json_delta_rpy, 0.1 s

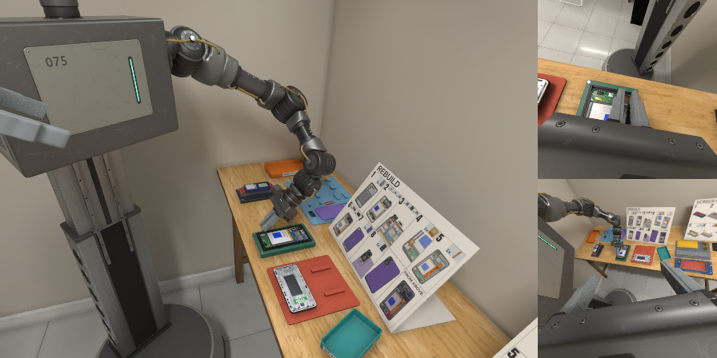R 368 -168 590, 10 81 -57, 99 -14 -3, 110. L 291 349 64, -38 -59 -71, -83 55 -1, 11. Base. Camera 805 -266 719, -54 67 -51, 77 64 2

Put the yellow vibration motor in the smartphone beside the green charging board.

{"left": {"position": {"x": 0.3, "y": -0.4, "z": -1.4}, "rotation": {"roll": 0.0, "pitch": 0.2, "yaw": 0.2}, "grip": 0.07}}
